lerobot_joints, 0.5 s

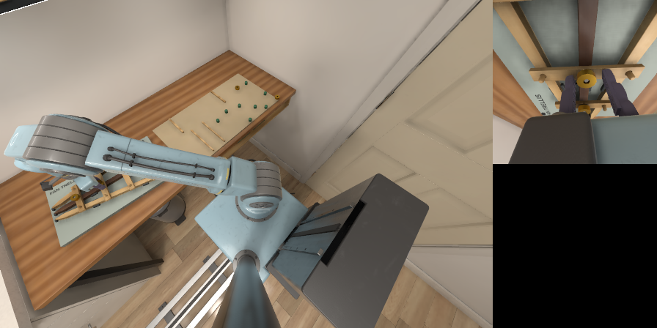R joints -44 56 -13 71 -3 63 99, 569 387 934, 0 0 -100, -100 -4 0, 37. Torso joints 580. Base. Camera -17 140 1546, 30 -32 -90, -72 -69 0
{"j1.pos": -44.1, "j2.pos": 56.3, "j3.pos": -13.3, "j4.pos": 71.1, "j5.pos": -3.2, "j6.pos": 63.2, "j7.pos": 98.9, "grip.pos": 52, "t1.pos": 580.2, "forward.pos": 0.0, "left.pos": 0.0, "turn_left.pos": 0.0}

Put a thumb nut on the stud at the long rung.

{"j1.pos": -40.3, "j2.pos": 49.8, "j3.pos": -12.3, "j4.pos": 78.3, "j5.pos": -5.0, "j6.pos": 62.2, "j7.pos": 90.4, "grip.pos": 46, "t1.pos": 580.2, "forward.pos": 0.0, "left.pos": 0.1, "turn_left.pos": 0.0}
